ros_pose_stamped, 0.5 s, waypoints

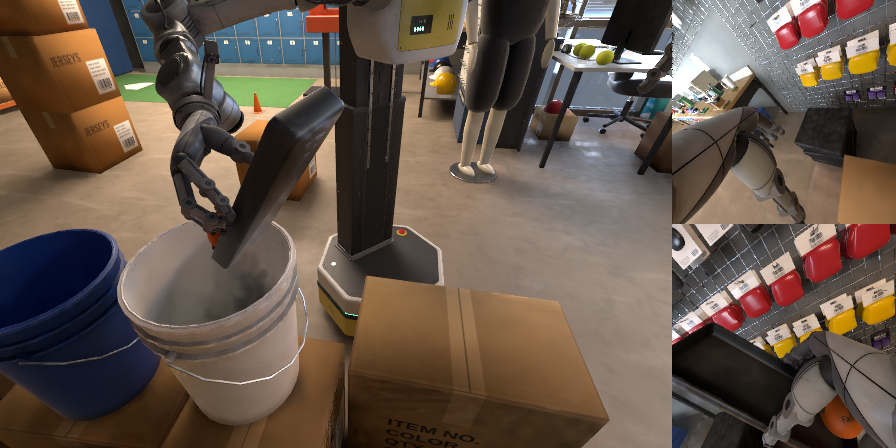R 437 -632 1017, 76 47 -46, 48 -87 -9, 95, tips 9 -8 134, 24 104 137, 6 102 136, -11 103 132. L 680 -53 1096, 0 0 -100, -100 0 0, 104, tips 9 10 133, 25 -112 135, 6 -113 135, -11 -113 131. Camera 808 -735 1231, -68 43 -59, 54 84 -2
right_pose: {position: {x: 0.4374, y: -0.6323, z: 1.0172}, orientation: {x: -0.832, y: -0.191, z: -0.492, w: 0.169}}
right_gripper: {position: 0.0951}
right_thumb: {thumb_x: 0.0090, thumb_y: -0.0083, thumb_z: 0.1335}
right_index: {index_x: 0.0245, index_y: 0.1035, index_z: 0.1373}
right_middle: {middle_x: 0.0061, middle_y: 0.1025, middle_z: 0.1359}
right_ring: {ring_x: -0.0112, ring_y: 0.1026, ring_z: 0.1318}
left_pose: {position: {x: 0.6797, y: -0.0525, z: 1.0963}, orientation: {x: 0.707, y: -0.707, z: -0.001, w: 0.000}}
left_gripper: {position: 0.1037}
left_thumb: {thumb_x: 0.0088, thumb_y: 0.0099, thumb_z: 0.1331}
left_index: {index_x: 0.0249, index_y: -0.1125, index_z: 0.1348}
left_middle: {middle_x: 0.0065, middle_y: -0.1125, middle_z: 0.1353}
left_ring: {ring_x: -0.0114, ring_y: -0.1132, ring_z: 0.1313}

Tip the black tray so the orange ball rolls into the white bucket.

right_pose: {position: {x: 0.3905, y: -0.6791, z: 0.9898}, orientation: {x: -0.729, y: -0.143, z: -0.635, w: 0.214}}
right_gripper: {position: 0.0796}
right_thumb: {thumb_x: 0.0050, thumb_y: 0.0307, thumb_z: 0.1355}
right_index: {index_x: 0.0240, index_y: 0.0904, index_z: 0.1393}
right_middle: {middle_x: 0.0064, middle_y: 0.0908, middle_z: 0.1346}
right_ring: {ring_x: -0.0103, ring_y: 0.0966, ring_z: 0.1318}
left_pose: {position: {x: 0.6799, y: -0.0520, z: 1.0962}, orientation: {x: 0.707, y: -0.707, z: -0.001, w: 0.000}}
